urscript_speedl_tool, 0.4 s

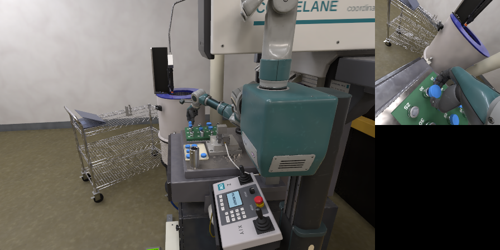R 12 500 1362, 1 100 -1, -33 1 95, 29, tips 14 25 124, 24 69 125, 6 69 125, -11 43 56, -22 42 51. Base. Camera 610, -1 36 93, 100 3 0

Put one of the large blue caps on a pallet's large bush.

speedl(in_tool([-0.002, 0.015, 0.008, 0.00, 0.00, 0.00]), a=5)
rq_move(218)
set_thumb([0.002, 0.004, 0.000])
set_index([-0.001, -0.003, 0.001])
set_middle([0.000, 0.000, 0.000])
set_ring([0.000, 0.000, 0.000])
set_little([0.000, 0.000, 0.000])
set_base([0.000, 0.000, 0.000])
